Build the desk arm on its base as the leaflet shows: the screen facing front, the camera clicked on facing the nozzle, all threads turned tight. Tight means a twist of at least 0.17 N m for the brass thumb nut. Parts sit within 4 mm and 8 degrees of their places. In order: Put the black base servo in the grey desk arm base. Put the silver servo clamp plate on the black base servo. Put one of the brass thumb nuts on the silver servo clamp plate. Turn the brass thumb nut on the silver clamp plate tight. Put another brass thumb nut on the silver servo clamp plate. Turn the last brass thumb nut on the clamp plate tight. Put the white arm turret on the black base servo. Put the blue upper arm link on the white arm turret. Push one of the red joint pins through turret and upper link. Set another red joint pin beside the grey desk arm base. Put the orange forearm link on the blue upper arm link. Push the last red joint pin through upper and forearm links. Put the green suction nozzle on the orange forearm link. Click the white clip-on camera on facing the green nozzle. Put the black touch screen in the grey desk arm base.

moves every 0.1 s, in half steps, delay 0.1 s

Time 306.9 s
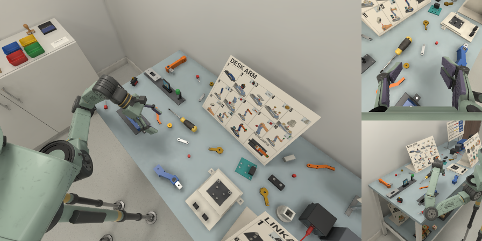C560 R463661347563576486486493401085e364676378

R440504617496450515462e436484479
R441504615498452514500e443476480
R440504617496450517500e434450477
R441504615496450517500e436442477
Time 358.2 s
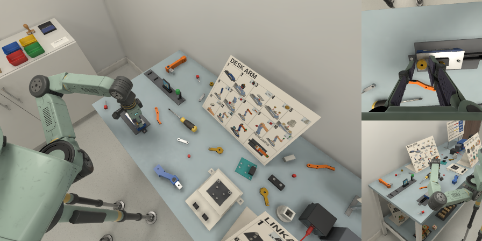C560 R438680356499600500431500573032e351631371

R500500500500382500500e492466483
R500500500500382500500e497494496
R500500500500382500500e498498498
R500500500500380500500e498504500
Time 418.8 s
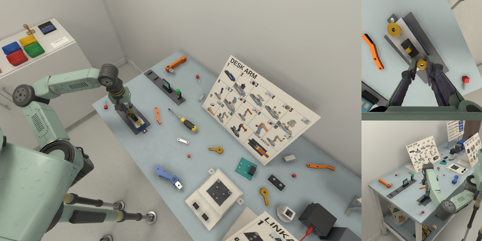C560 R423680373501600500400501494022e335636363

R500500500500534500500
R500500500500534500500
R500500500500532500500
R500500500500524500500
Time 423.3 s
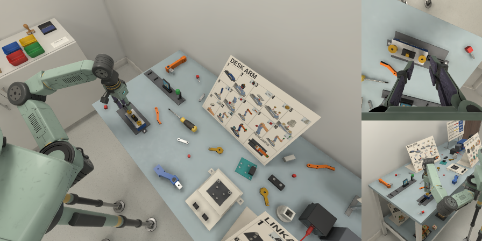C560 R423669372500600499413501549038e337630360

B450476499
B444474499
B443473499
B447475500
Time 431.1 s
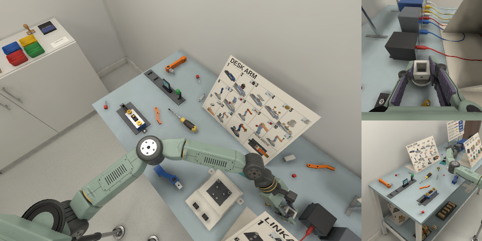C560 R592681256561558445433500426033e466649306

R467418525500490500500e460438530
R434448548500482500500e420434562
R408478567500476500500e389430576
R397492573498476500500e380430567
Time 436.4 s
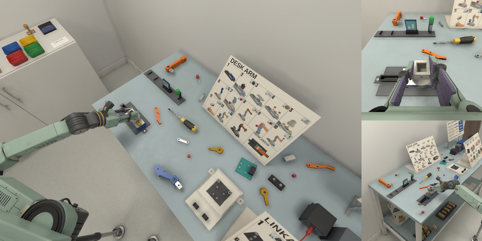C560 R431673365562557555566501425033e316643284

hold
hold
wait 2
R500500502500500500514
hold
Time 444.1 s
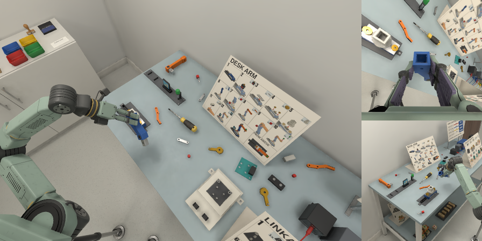C560 R440646342558579520580449468032e330641305

R449454586570528508500
R449456586570526510500
R454466579566524511500
R459482568558522510500
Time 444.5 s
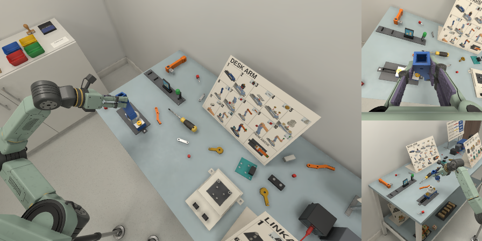C560 R429637359560567545572480434032e327649302

R474508544539514507500
R487528522521506503500
R497526506
hold
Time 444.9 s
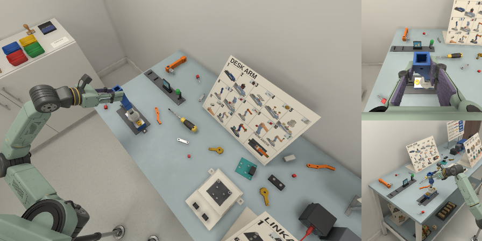C560 R424639367561557554566500425032e324658299

hold
hold
R502502500
R502508500500502500500
R502512500
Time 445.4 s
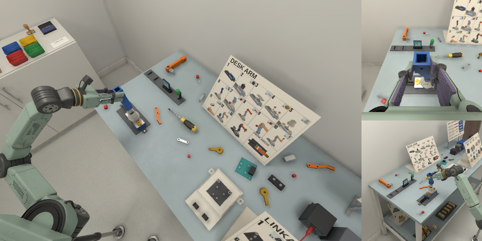C560 R424640367561558554566500425032e324659299

R500512498
R500512498
R500512500
R500512502
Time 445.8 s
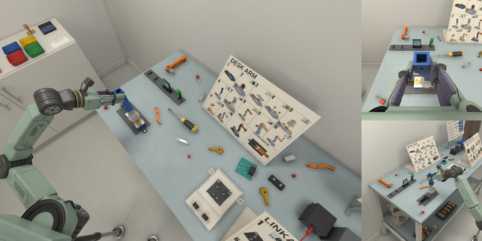C560 R424642367562557554566500425032e324661299

R500512500
R500510500
R500510498
R500512500
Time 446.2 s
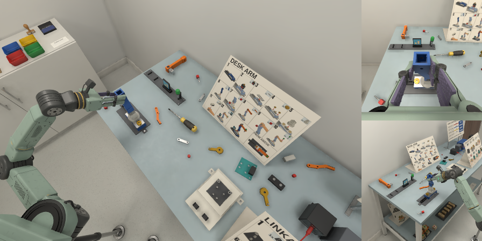C560 R424645367562557554566500425032e324663298

R500512500
R500512500
R500512498
R500512498
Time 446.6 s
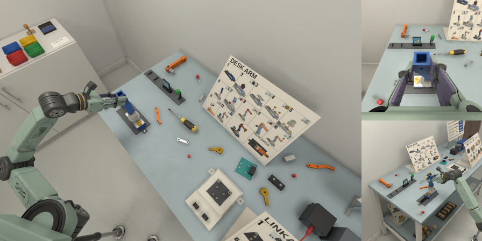C560 R424647367562557554566500425032e323665298

R500512500
R500510500
R500510500
R500508500
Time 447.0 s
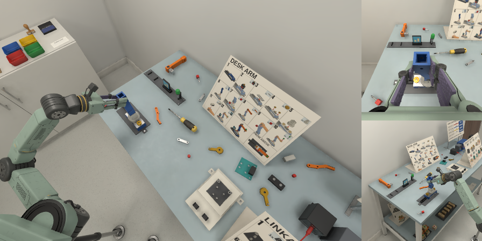C560 R424649367562557554566500425032e323666297

R500508500
hold
R500500500
hold
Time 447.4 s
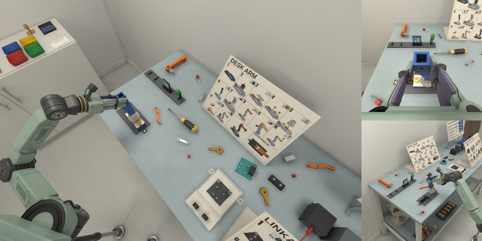C560 R424649367562557554566500425032e323667296

hold
R500502500500500500500
hold
hold
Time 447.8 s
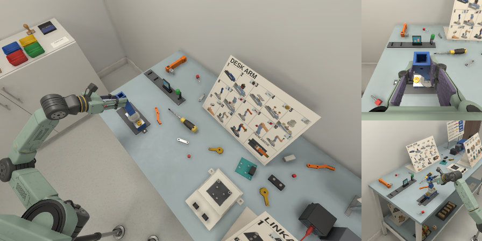C560 R424649367562557554566500425032e323667297

R502502500500500502515
hold
hold
hold
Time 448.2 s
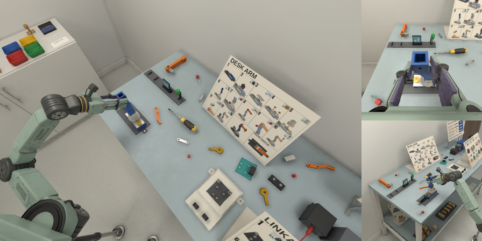C560 R424650367562557554566500425043e323667297

hold
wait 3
R486484490
R471468478500502500489
R449458471505508509500
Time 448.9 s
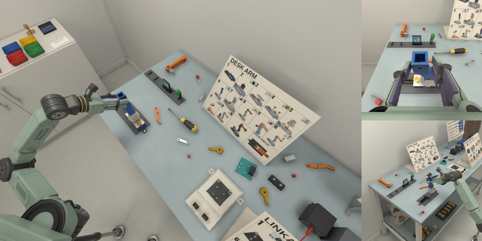C560 R424649367562557554566500425048e323666296

R442462474509516523500
R447488493518528540500
R458516514523538551500
R465534525524542557500
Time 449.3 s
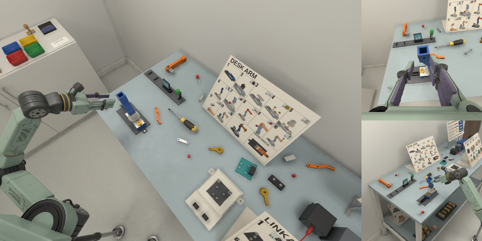C560 R413642362558563552556515419037e319661292

R465536527524546559500
R465532525522546558500
R463534527520548556500
R463534527518550556500
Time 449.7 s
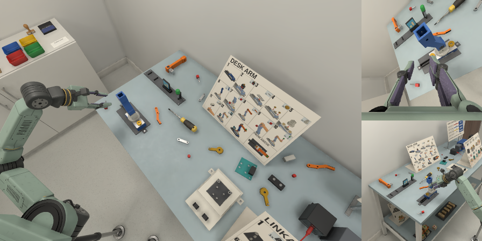C560 R406649367546576547516544412037e321656294

R465534527514552555500
R465534527512554555500
R465534527509556553500
R463534525505558552500
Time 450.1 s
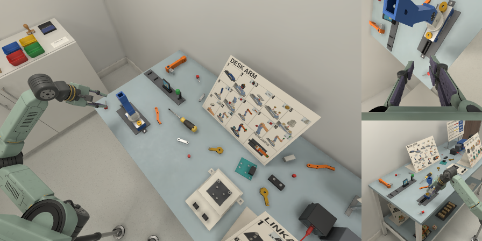C560 R399656373530586541466550420037e323651297

R465532525503560550500
R465534527501560548500
R465534527498560547500
R467536525496560545500e518466516
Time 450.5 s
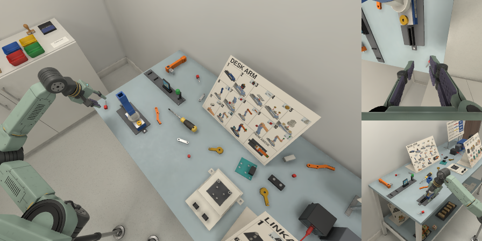C560 R391663378514593533422531446037e326647300

R467538523494556543500e513458506
R476542515496540531500e506474501
R485544510499526520500e502498502
R495530505
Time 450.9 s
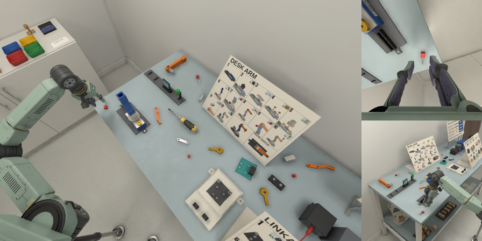C560 R385671382498596527402504479037e328640302

hold
R500500500500500500500
hold
hold
R502520502500496500500
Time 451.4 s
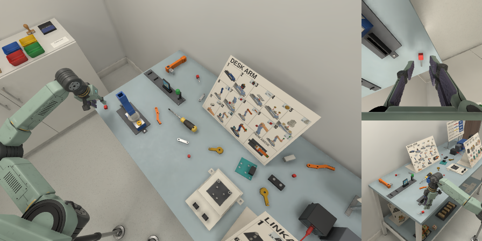C560 R384675383495596527401500484037e328641303

R505542503500494500500
R505556505500494500500
R503556506
R501548506502498500500
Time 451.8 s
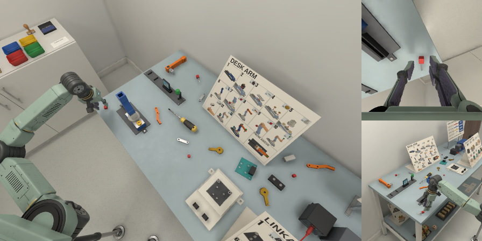C560 R385682384495596527402500481037e328644303

R501540504
R500524502
hold
hold
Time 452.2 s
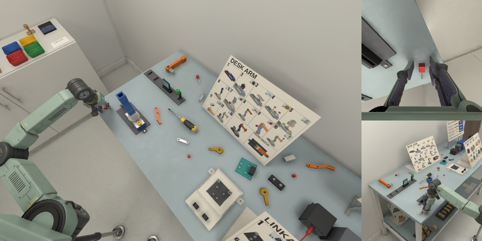C560 R385690385494596527402500480037e327648303

R500500500500500500464
hold
hold
hold
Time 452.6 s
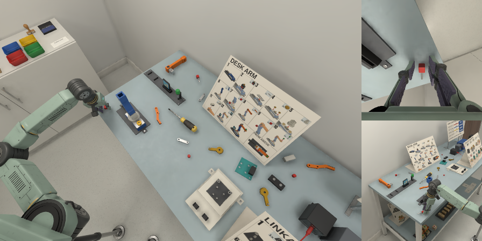C560 R385690385494596528402500480030e327648303

hold
hold
hold
hold
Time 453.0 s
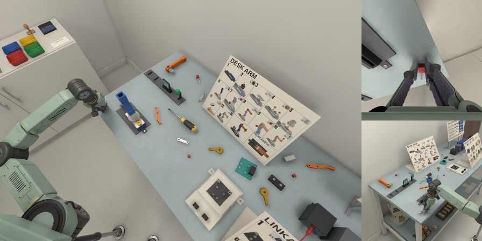C560 R385690385494596528402500480015e327648303

R500496500
R500478500
R500456500
R503428494500504500500
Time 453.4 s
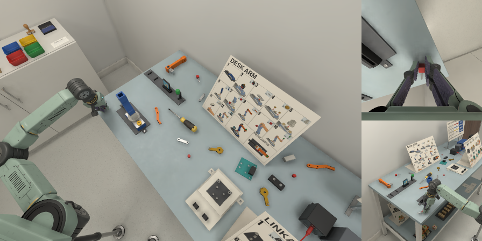C560 R385689385494596528402500480015e327648303

R510414483500512500500
R528432452498534500500
R546466423498558500500e481508478
R554490406500570500500
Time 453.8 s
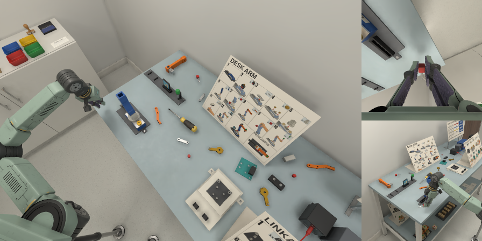C560 R388674380497596528400500491015e328640302

R557498401498572498500
R558500397498576500500
R559502401498574500500
R561502417498568500500
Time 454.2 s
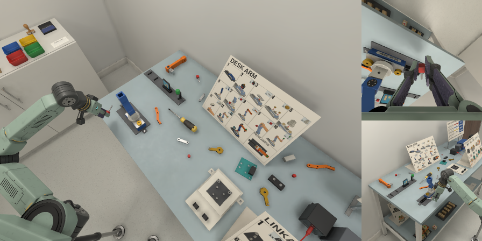C560 R399672361511596526408499540015e323646297

R560500439496556499500
R555500474496536499500
R544502500498518498500
R526502511500506500500
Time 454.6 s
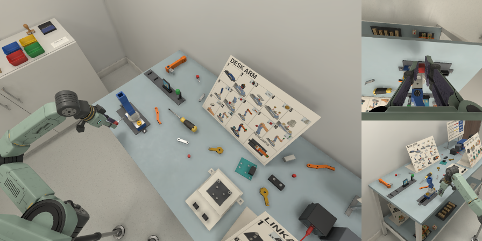C560 R411672348520596519430500571015e325649299

hold
hold
hold
R500500502
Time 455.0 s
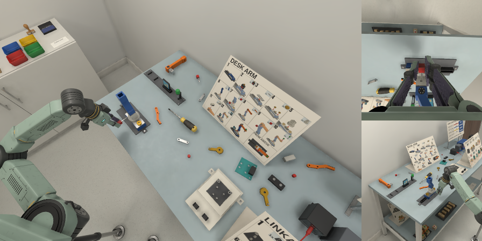C560 R414672350520596519432500573015e327648302

R503498506
R505498507498500502500
R507498509
R509500507
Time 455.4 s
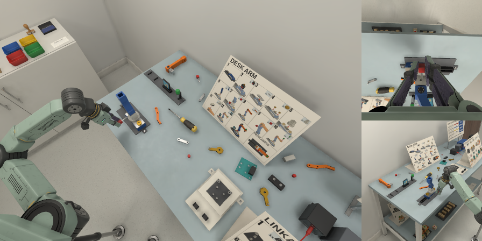C560 R415672351520596518432500573015e327648303

R507500507
R507500507
R507500507
R509502507
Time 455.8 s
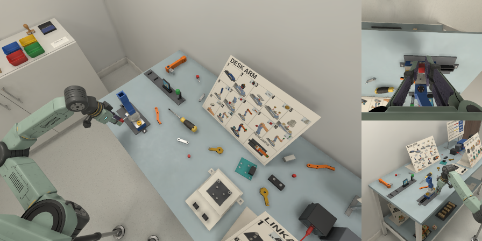C560 R416672352519596518432500573015e329647305

R511502509
R514502510
R514502512
R500502500
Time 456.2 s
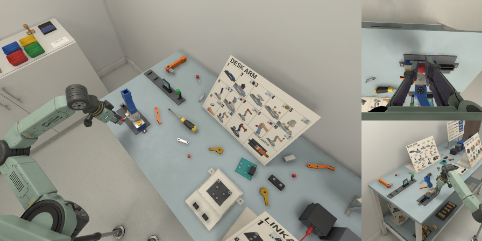C560 R417671353518597518432500573015e330646306

hold
hold
hold
hold
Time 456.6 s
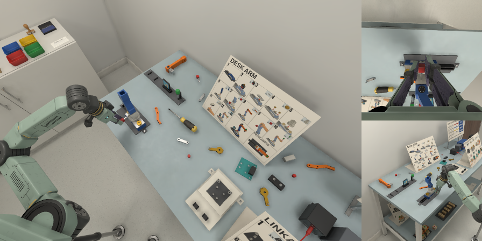C560 R417672353519596518432500573015e330647306

hold
hold
R493500493502500498500
R488502488
